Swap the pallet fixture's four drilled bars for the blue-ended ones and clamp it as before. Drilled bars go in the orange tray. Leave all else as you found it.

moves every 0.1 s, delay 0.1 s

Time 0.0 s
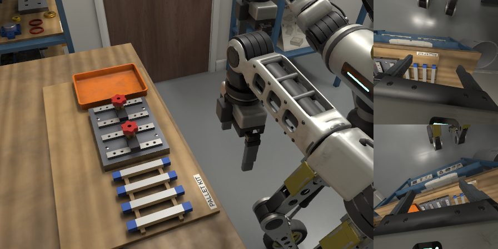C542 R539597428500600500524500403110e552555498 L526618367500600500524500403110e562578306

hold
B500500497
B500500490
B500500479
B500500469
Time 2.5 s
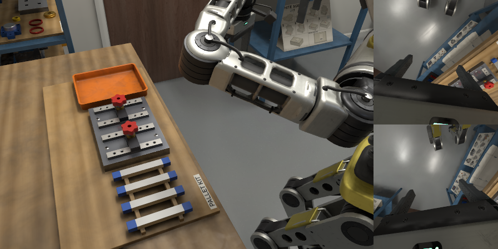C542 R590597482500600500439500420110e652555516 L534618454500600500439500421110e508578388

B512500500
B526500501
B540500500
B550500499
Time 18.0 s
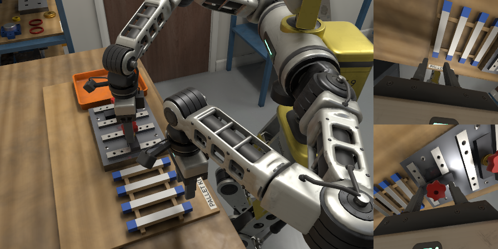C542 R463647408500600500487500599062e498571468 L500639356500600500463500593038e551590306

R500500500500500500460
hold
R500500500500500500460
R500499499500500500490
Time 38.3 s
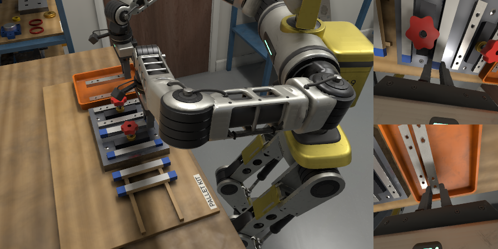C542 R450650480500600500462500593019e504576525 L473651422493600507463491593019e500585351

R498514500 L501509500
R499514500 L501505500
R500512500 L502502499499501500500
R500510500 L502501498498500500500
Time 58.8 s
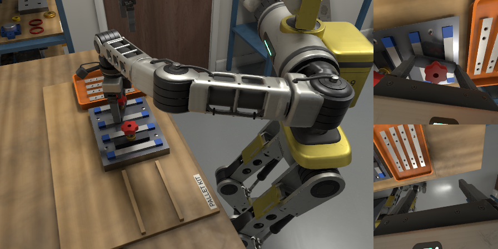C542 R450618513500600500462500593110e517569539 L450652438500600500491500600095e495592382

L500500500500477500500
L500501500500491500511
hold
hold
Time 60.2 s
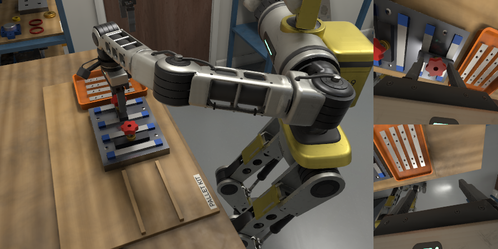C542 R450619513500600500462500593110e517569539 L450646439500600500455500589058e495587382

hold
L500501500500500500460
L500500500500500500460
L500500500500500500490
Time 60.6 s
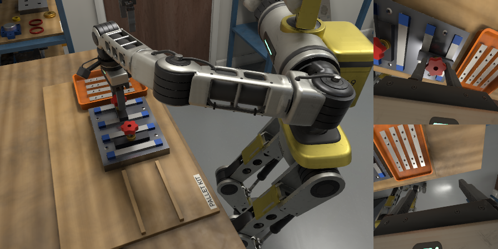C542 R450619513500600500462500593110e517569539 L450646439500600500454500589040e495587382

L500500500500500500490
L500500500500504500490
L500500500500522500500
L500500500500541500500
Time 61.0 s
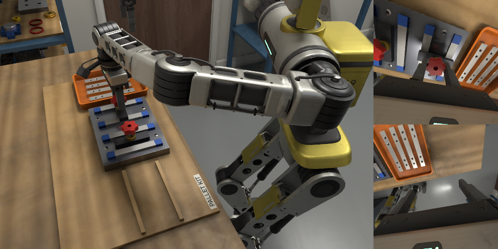C542 R450619513500600500462500593110e517569539 L450646439500600500467500594040e495588382

L500500500500550500500
L500500500500551500500
L500500500500551500500
L500500500500552500500
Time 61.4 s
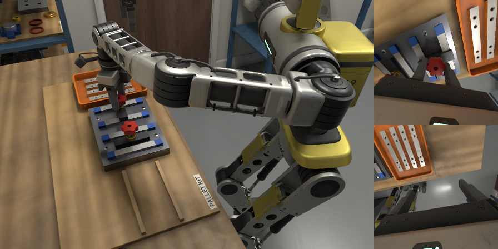C542 R450619513500600500462500593110e517569539 L450646439500600500531500595040e495589382

L500500500500552500500
L500500500501551500500
L500500500501551500500
L500500500501552500500
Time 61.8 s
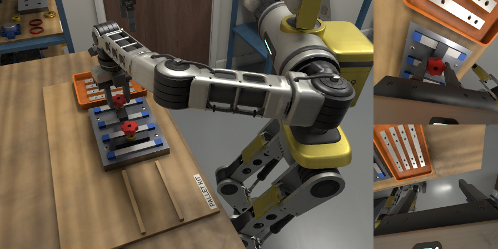C542 R450619513500600500462500593110e517569539 L450646439500600499589500546040e495590382

L500500500501552500500
L500500500501551500500
L500500500501551500500
L500500500501552500500
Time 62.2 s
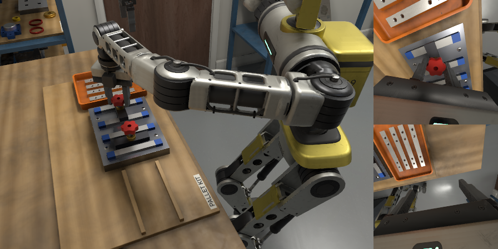C542 R450619513500600500462500593110e517569539 L450646438500600499592500461040e495591382

L500500500501552500500
L500500500501551500500
L500500500501551499500
L500500500501552499500
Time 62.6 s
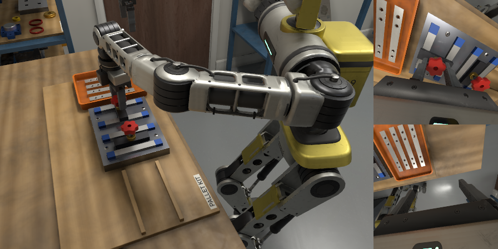C542 R450619513500600500462500593110e517569539 L450646438499600499547500412040e495591382

L500500500501552499500
L500500500501551499500
L500500500501549499500
L500500500501545500500
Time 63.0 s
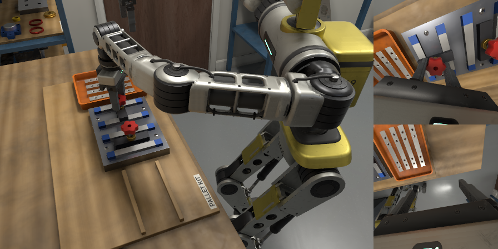C542 R450618513500600500462500593110e517569539 L450646438500600500473499404040e495592382

L500500500501528500500
L500499500501511500500
hold
hold
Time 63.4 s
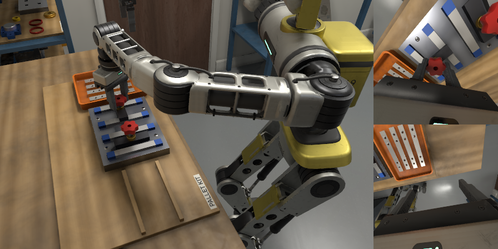C542 R450619513500600500462500593110e517569539 L450646438499600500444500417040e495592382

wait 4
L500498500500502499512
hold
hold
hold
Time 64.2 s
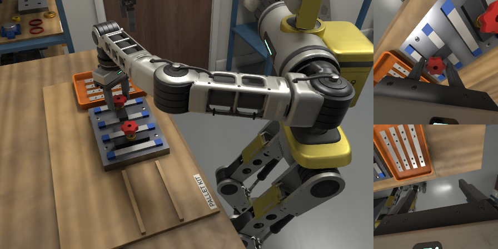C542 R450618513500600500462500593110e517569539 L450646438500600500443500418052e495592382

L500494500500492500500
L500481500500476500500
L502476497500462500540
L504484490500453500540
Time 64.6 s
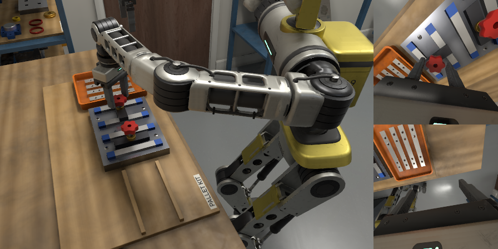C542 R450619513500600500462500593110e517569539 L450642438500600500457500410052e495590382

R500500500 L506493483500448500540
L509496477500447500516
L511497474500447500500
L511498473500447499500e505492469
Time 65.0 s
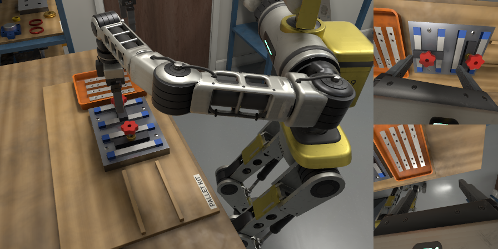C542 R450619513500600500462500593110e517569539 L453637432500600500530500405107e495587373

L510499474500448499500
L510498473500448499500
L511499473500447500500
L510500473499447500500
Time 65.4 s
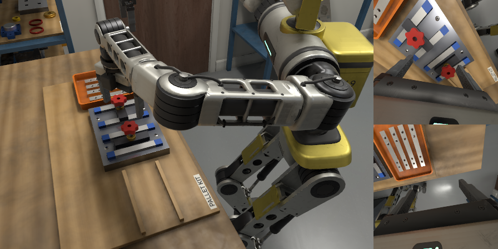C542 R450619513500600500462500593110e517569539 L458636419500600501593500464107e499584357

L509501476500451499500
L508502481500457499500
L506505487500470499500
L503509495500487500500
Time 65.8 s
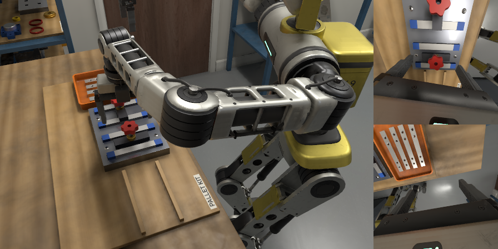C542 R450618513500600500462500593110e517569539 L462637410500600500597500526107e502583349

L500509499500497500500
hold
hold
hold
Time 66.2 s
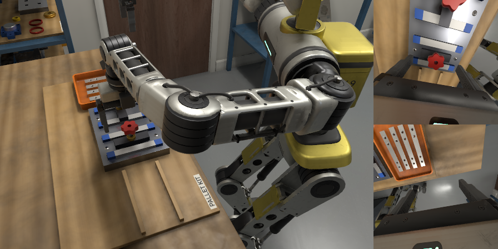C542 R450619513500600500462500593110e517569539 L462640408500600501593500537107e502584348

L500512500
L500525500
L500532500
L500530500
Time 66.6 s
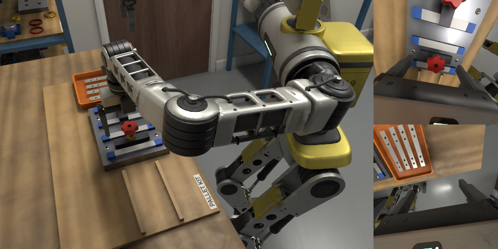C542 R450619513500600500462500593110e517569539 L462645408500600500593500537107e502587348

L500520500
L500509500500500500460
L500503500500500500460
L500501500499500500460
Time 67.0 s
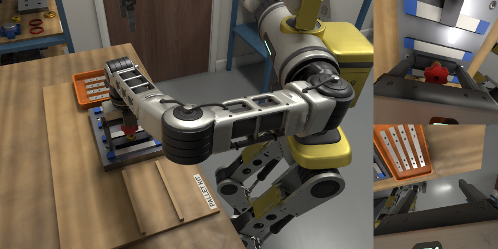C542 R450618513500600500462500593110e517569539 L463654408500600500593500537095e501591348

L500501500499500500490
L500500500500500500490
L500495500500500501490
L500490500500499501500
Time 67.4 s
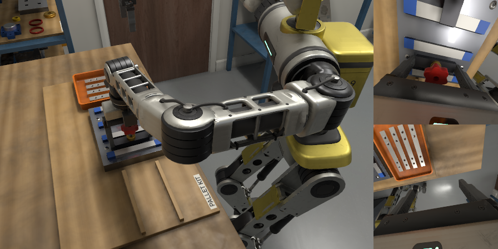C542 R450619513500600500462500593110e517569539 L463654408500600500593500537095e501591348

L500490500500494500500
L500495500500487500500e500494501
L500497500500474500500e500494501
L500497500500461500500
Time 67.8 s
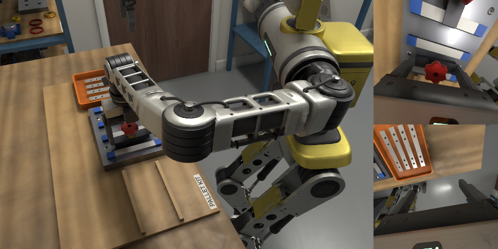C542 R450618513500600500462500593110e517569539 L463652408500600500589500546095e501589348

L500497500500452500500
L500498500500448500500
L500498500500446500500
L500498500499446500500
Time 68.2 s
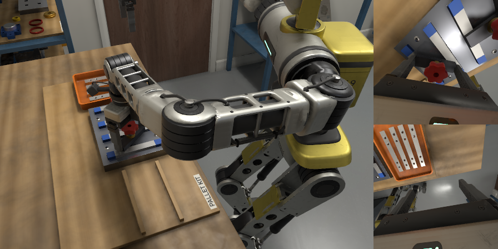C542 R450619513500600500462500593110e517569539 L462652408500600500530500595095e501588348

L500499500499452500500e500494502
L500500500500462500500
L500500501500477500500
L500501500500491500511
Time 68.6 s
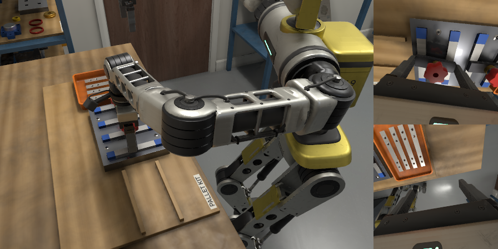C542 R450619513500600500462500593110e517569539 L462652408500600500467500594095e501587348

L500501500500498500500
hold
hold
hold
hold
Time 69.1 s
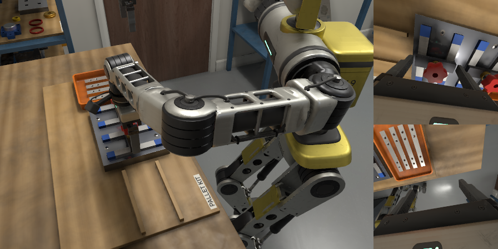C542 R450619513500600500462500593110e517569539 L462652408500600500463500593106e501587348

hold
hold
L501501500
hold
L500501499
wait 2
L500490500
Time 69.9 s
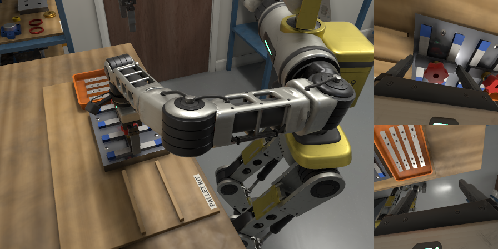C542 R450619513500600500462500593110e517569539 L463652408500600500463500593106e501587348

L500482500500501500460
L500485501500501500460
L500493501500501499466
L500497500
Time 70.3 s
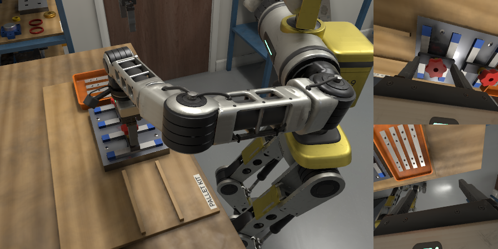C542 R450618513500600500462500593110e517569539 L463647408500600500464500593066e502585348

hold
L500499500
L500500500500500501460
L500500500500500501460
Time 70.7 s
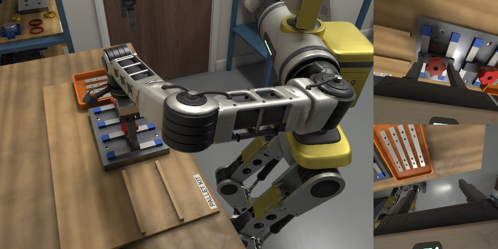C542 R450619513500600500462500593110e517569539 L463646408500600500464500593044e502584348

L500500500500500500490
L500500500500500500490
L500500500500504500490
L500500500500523500500
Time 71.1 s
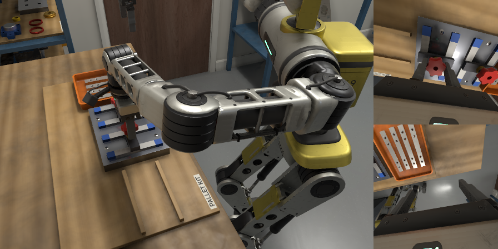C542 R450619513500600500462500593110e517569539 L463646408500600500465500594040e502584348

L500500500500544500500
L500500500500553500500
L500500500500555500500
L500500500500555500500e500501500
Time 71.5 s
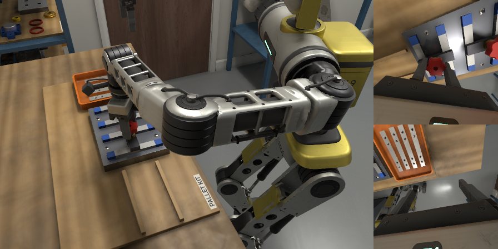C542 R450619513500600500462500593110e517569539 L463646408500600500528500596040e502586348

L500500500500555500500
L500500500500555500500
L500500500500555500500
L500500500501555500500
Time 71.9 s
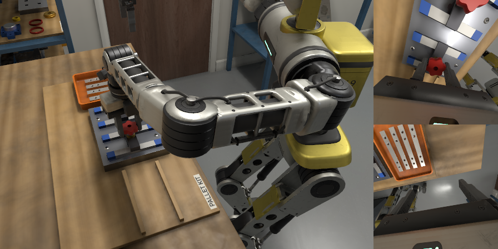C542 R450619513500600500462500593110e517569539 L463646408500600500594500535040e502587348

L500500500501555500500
L500500500500555500500
L500500500500555500500e500500500
L500500500501556500500
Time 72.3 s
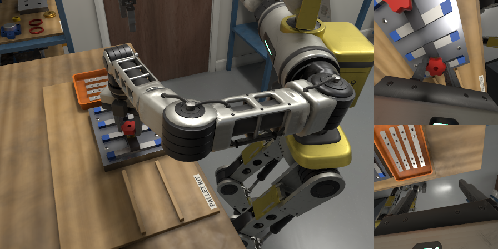C542 R450618513500600500462500593110e517569539 L463646408500600500589500454040e501589348

L500500500500556500500
L500500500500555500500
L500500500500555500500
L500500500500555499500
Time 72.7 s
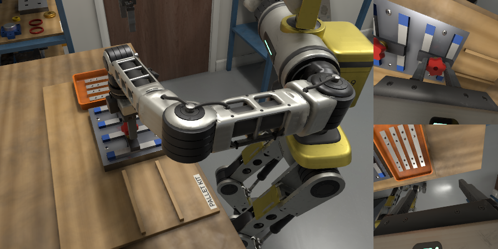C542 R450619513500600500462500593110e517569539 L463646408499600500536500407040e501590348

L500500500500555499500
L500499500500553500500
L500499500500547500500
L500499500500530500500
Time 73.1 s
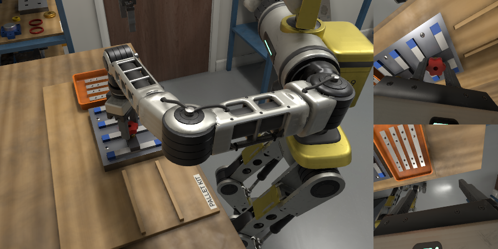C542 R450619513500600500462500593110e517569539 L463647408500600500459500409040e501591347

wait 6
L500498500
hold
hold
L500498500500502500520
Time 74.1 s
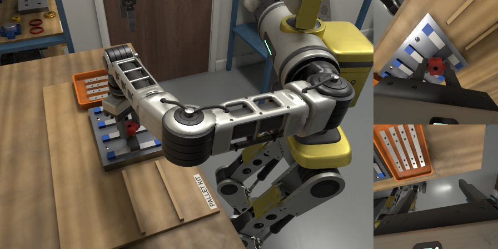C542 R450619513500600500462500593110e517569539 L463647408500600500444500417040e501591347

hold
hold
L500501500
L500492500e500494501
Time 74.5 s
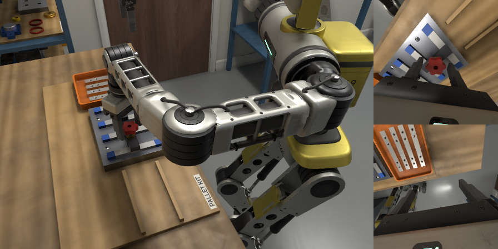C542 R450618513500600500462500593110e517569539 L463646408499600500443499418060e501591347

L500476500e501486501
L509465498500496500540e504482496
L526464496500489499540e509480488
L538465493500484499540
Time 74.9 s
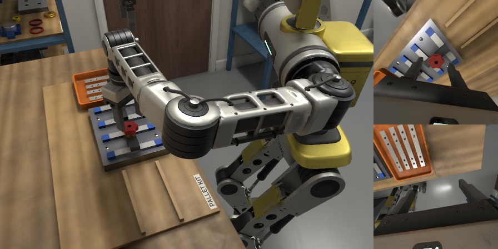C542 R450619513500600500462500593110e517569539 L466635408500600500447500415078e502586347

L541465492500483500517
L537469493500484500500
L531474494500486499500
L521483496500491499500
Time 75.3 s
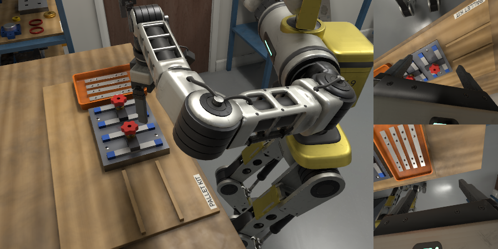C542 R450618513500600500462500593110e517569539 L482621405499600500469500405110e508578339

L509493498
L502499500500499499500
hold
hold
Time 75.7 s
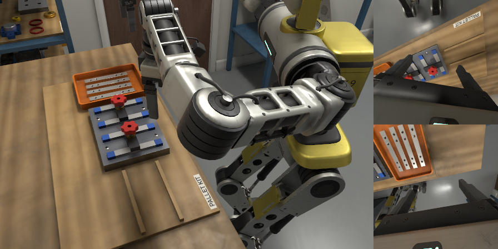C542 R450619513500600500462500593110e517569539 L486618404500600500474500403110e510576337

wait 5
L500501500
hold
hold
hold
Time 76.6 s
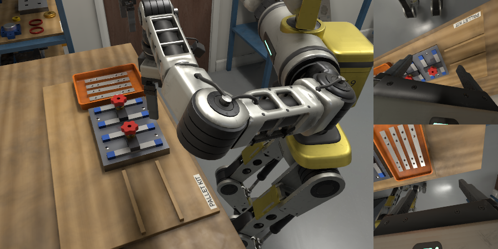C542 R450619513500600500462500593110e517569539 L486618404500600500474500403110e510576337

hold
hold
hold
hold
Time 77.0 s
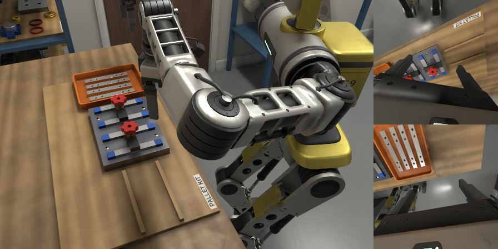C542 R450619513500600500462500593110e517569539 L486618404500600500474500403110e510576337

hold
hold
hold
hold
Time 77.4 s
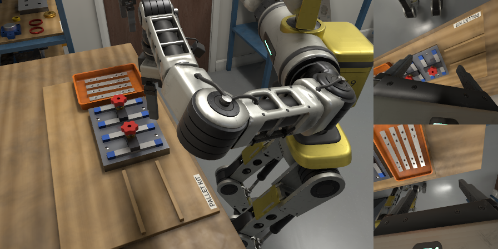C542 R450619513500600500462500593110e517569539 L486618404500600500474500403110e510576337

done
